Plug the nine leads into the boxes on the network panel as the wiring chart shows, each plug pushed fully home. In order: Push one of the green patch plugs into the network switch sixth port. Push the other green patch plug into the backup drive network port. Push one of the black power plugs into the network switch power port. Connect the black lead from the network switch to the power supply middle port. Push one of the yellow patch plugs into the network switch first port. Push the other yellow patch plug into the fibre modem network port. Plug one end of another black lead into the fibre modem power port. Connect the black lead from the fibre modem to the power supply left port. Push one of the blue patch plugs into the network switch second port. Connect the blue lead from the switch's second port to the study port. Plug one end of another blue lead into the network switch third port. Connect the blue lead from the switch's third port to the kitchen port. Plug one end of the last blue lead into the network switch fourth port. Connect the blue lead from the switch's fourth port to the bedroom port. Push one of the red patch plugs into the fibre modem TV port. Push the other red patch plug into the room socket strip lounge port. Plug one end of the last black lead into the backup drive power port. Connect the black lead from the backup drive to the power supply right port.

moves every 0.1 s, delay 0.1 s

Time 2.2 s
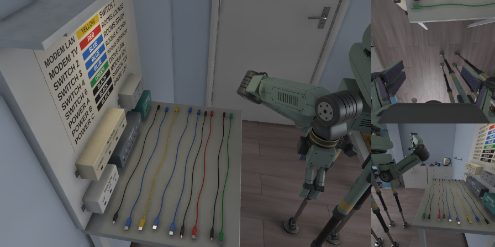C542 R582652364500600500522500598120e558630441

hold
R500497500
R500490500e500491500
R500484500e500483500
R500482500e499480501
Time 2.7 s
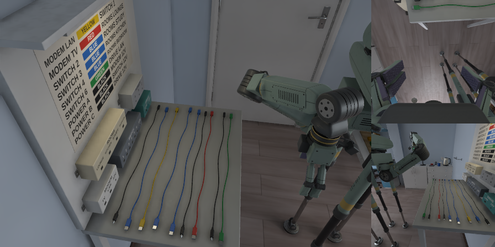C542 R582649364500600500522500598120e559629441

R500487500e499486501
hold
hold
hold
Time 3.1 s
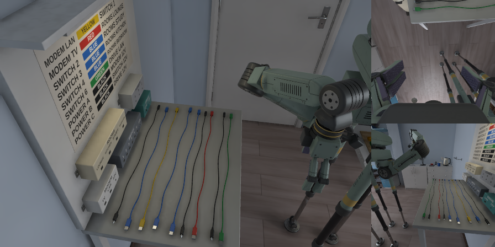C542 R582645364500600500522500598120e558623441

hold
hold
B501501500
B509504503
B523511507
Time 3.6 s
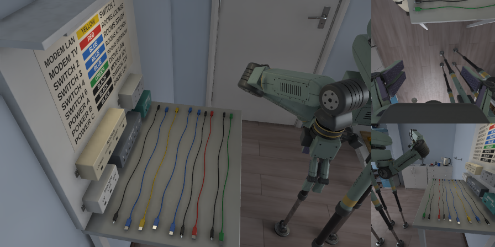C542 R582645363500600500522500598120e558623441

B537518510
B545522512
B547523513
B544521512
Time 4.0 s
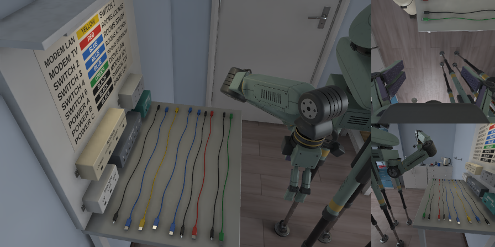C542 R566645356500600500519500598120e543623434

B534516509
B519509505
hold
hold
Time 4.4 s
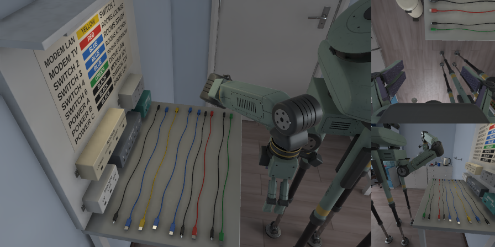C542 R553645349500600500517500599120e526623426

hold
hold
hold
hold
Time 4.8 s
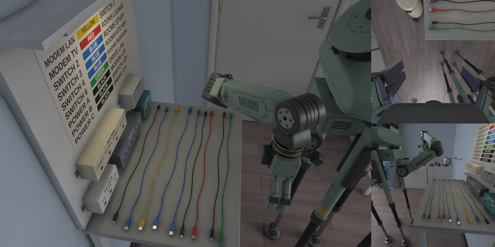C542 R555645350500600500517500599120e527623426

hold
R501500500
R503501500499501498500
R506501499498501496500e500500504
R509501499498502494500e501499507
R513501499497503492500e501499509
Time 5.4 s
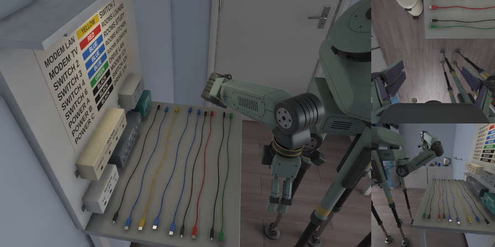C542 R556645350503600498518501598120e526623427

R516501498496503490500e500501511
R519500498495504488500e500502513
R523498498495506485500e501501516
R525495497494508483500e502501518
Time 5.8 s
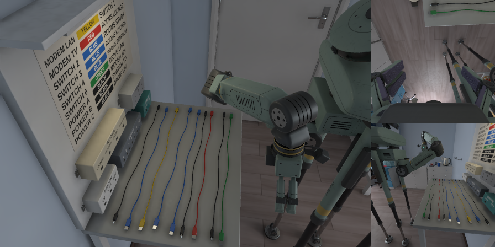C542 R563646349517598492523504597120e527623431

R528492496494509481500e502502520
R530488495494510479500e503502521
R531483494493512476500e504502524
R530477493493515473500e505503527
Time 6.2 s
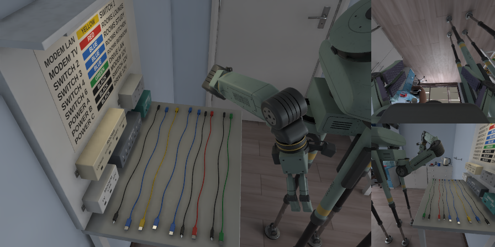C542 R574642347540589481536504593120e528623439

R527472492494517471500e506503528
R524465490495519468500e508503528
R518460488496520466500e509503529
R509456486496522465500e511503530
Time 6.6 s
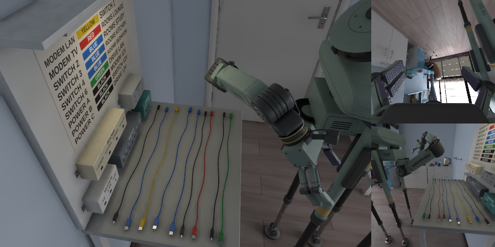C542 R587630343565564460558491581120e531623451

R499453485497524463500e513503531
R487452485498526461500e514504531
R474453485499528459500e516504532
R461457487500529458500e518504531
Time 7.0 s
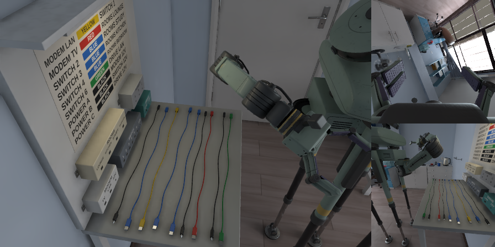C542 R587611337570525433570459558120e537623464

R448465490501530457500e520504531
R435474495502532456500e523504531
R425486502503534455500e524505530
R418498509503534453500e524505527
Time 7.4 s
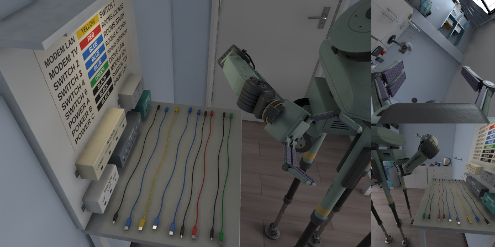C542 R566596333539491408550419529120e546624476

R416511516502533452500e521504522
R417525520503532451500e515505517
R422535523503530449500e506507510
R432549524505527448500e500507505
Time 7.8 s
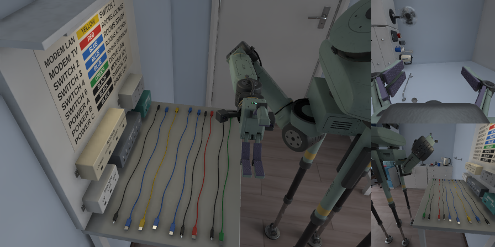C542 R531599339482487402493401514120e555626486

R445558525505525448500e496507501
R456566530506526448500e496506500
R469564535507527454500e499502500
R477557543506530459500e503499501
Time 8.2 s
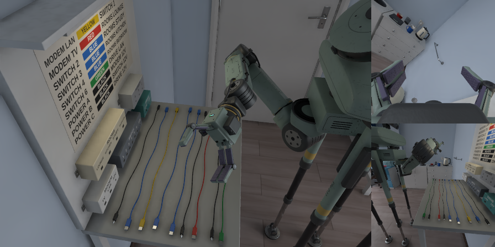C542 R506624350449523417431431523120e554630488

R481550550505533464500e505497502
R484543555504536469500e507495503
R488536558503538474500e507495502
R494530559503538478500e507495502
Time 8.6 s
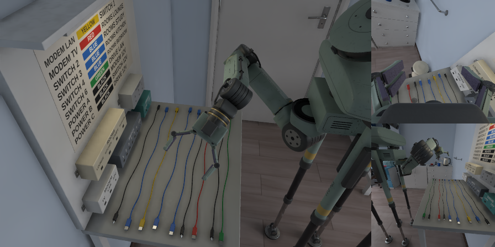C542 R497646371439558446423471556120e556630489

R498525561503538481500e508496504
R502522566502538482500e512497507
R506519571501537484500e519500512
R508515571500534486500e524503516
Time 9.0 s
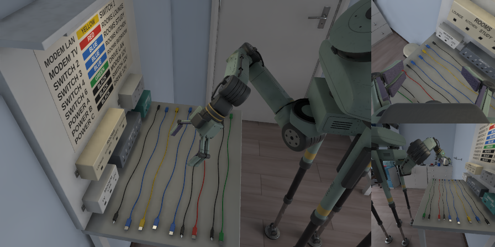C542 R496657397439577482458488590120e560630492

R509511561498527490500e527506517
R509507548497519493500e526505515
R510506541497516493500e524505513
R509505534498513494500e521504511
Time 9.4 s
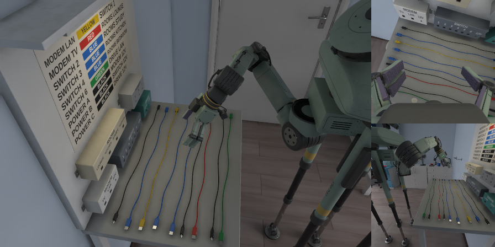C542 R500662423449586502495495600120e572632500

R508505527498510496500e518504508
R508504523498509496500e517503507
R508503518498507497500
R505502514499506498500
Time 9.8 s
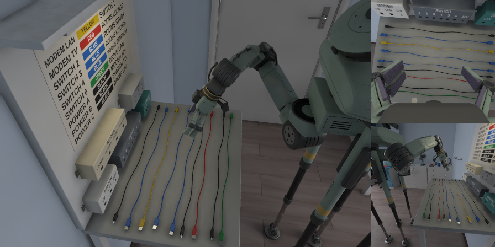C542 R504665436456590506511499599120e580635504

R504502509
R502501505500502499500
hold
hold
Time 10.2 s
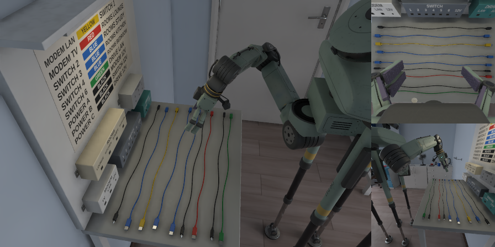C542 R506665440458590507517500599120e584636505

R501502495500498500460
R503503490500495499460
R506506481500490499460
R508509472500485498460
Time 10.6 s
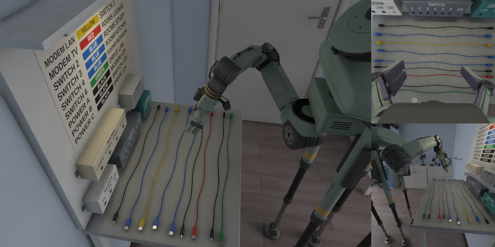C542 R507666438459591506514500599115e583636505

R510511466500482498460e484505497
R510512464500482498460e482504496
R511513463500482498460e478506494
R510513463500481498460e476507492
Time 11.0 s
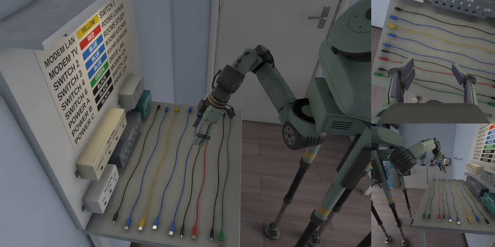C542 R511670424461592496489499599081e576638504

R510512463500481497460e475506491
R511512463500481497462e473505488
R511512463500481498500e474504487
R510512463501481498500
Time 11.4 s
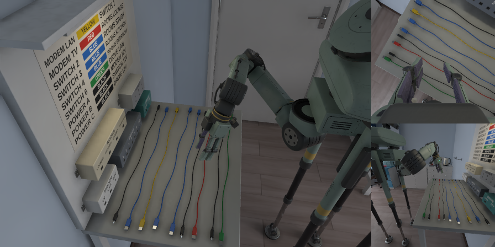C542 R515676408467593487462500593044e564640499

R510513462501481498500
R510512463501481498500
R511512463501480498500
R510512463501481499500e472503476
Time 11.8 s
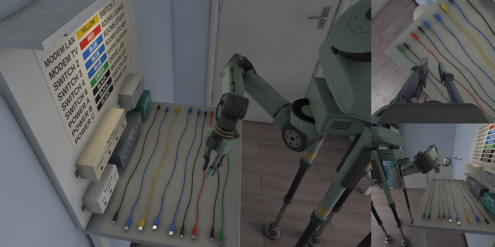C542 R520681392474595480437500578025e551642491

R510512462501481499500e473501475
R510512462501481498500
R510512462501481498500
R510513463501482499500
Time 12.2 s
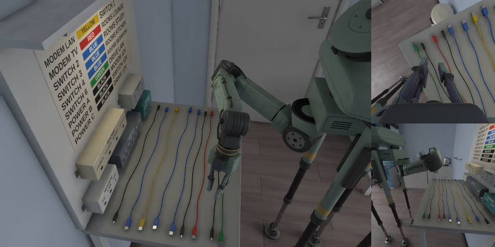C542 R524687375483596476418500557025e539643479

R510514464501482500500
R509516469501482500500e481506470
R506519478501485499500
R503520486501489500500
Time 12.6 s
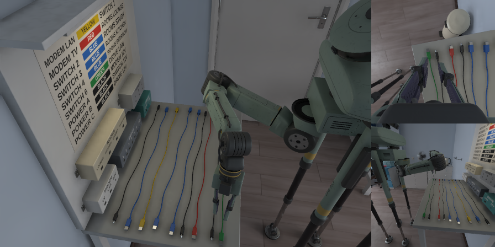C542 R528693360491596475405500532025e528645465

R501515494500494500500
R501508498
hold
hold
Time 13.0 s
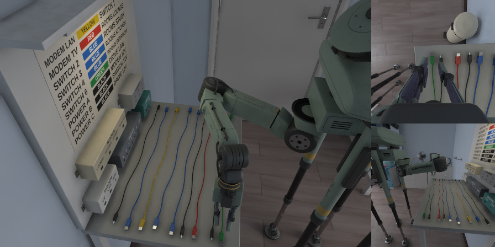C542 R529699356495597475402500522025e525649461

hold
R500504501500499500500
R501509501
R502516501500499500500
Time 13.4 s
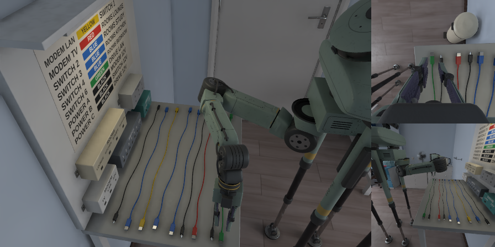C542 R529701356495597475402500521025e525650462

R502522500500498500500e499508501
R503525501500498500500
R502525501500498500500
R502522501
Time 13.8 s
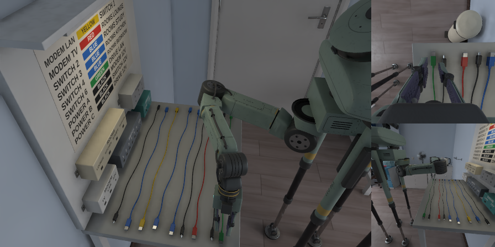C542 R530710357495597475402500519025e525654462

R501518500500499500500
R500513500
R500510500
R501506500
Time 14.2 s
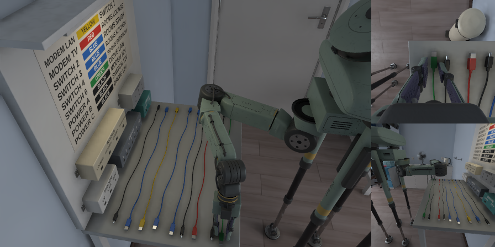C542 R530718357496597475402500517025e524658462

R500503500
hold
hold
R500502501
R500500501500500501476
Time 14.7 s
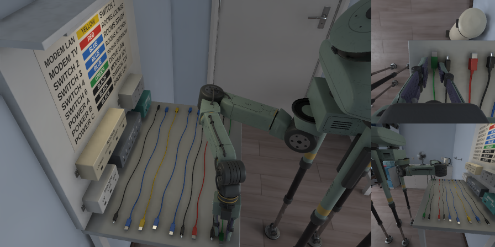C542 R530718357496597475402501517024e524659462

hold
hold
hold
hold
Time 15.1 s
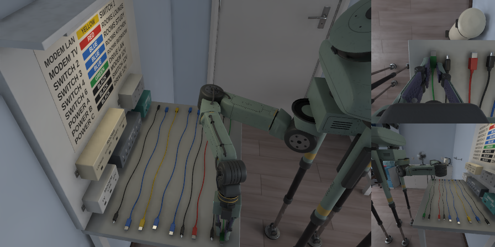C542 R531718357495597475402500517015e524659463

hold
hold
hold
R500495500
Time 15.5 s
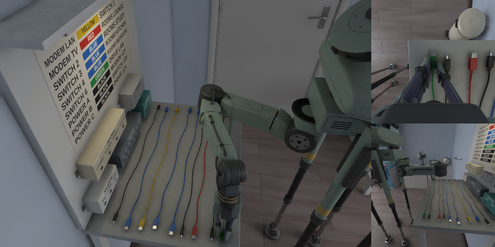C542 R530718357495597475402500517014e524659463

R499488501500501500500e502490500
R497480505500504500500
R493477512500507499500
R486480525500512499500
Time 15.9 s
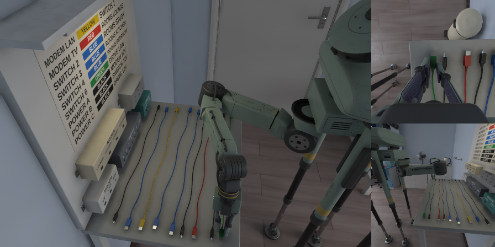C542 R530712359494597475402500521014e525655464

R480488536500516500500
R476493543500518500500e526496538
R473496547500519500500e530497539
R473497548500519500500e531499536
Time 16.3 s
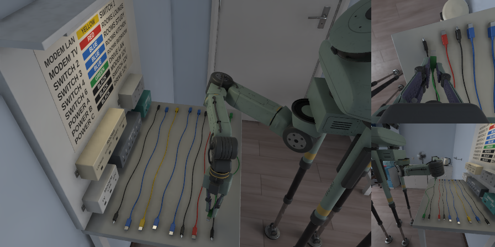C542 R520706375489596476410501544014e534653477

R474497547501518500500e529500530
R474497546501518500500e528499526
R473497547500519501500e530499525
R473497547500519501500
